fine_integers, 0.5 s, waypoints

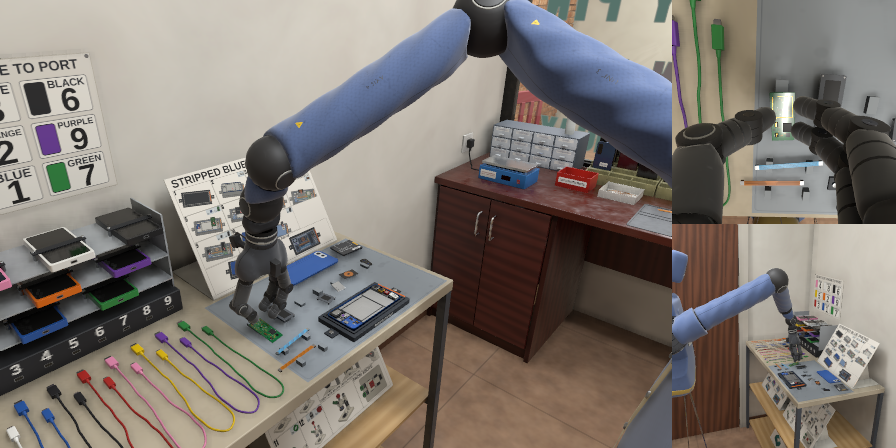R 813 149 53, 16 -1 -99, 12 -99 3, 17, tips 0 -20 176, 15 19 178, -15 19 178. Base. Camera 84 557 636, 69 -58 -42, -65 -76 -1
81296,14913,5279,31038,1981,2486,1678,0,-2031,17643,1517,1893,17773,-1517,1901,17832,0,0,0

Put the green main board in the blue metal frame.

80783,14906,5530,30058,-7465,1178,1637,0,-1985,17578,1517,1903,17768,-1517,1930,17797,-5,-1,1
